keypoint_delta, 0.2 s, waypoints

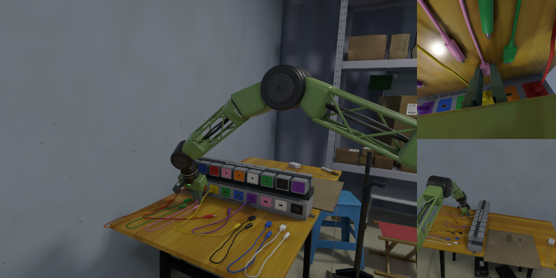R -34 469 1098, 22 91 34, -83 0 55, 16. Base. Camera 472, 0 18 98, 100 -1 0

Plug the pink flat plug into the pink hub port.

R499450500496500503508500497 B500500499
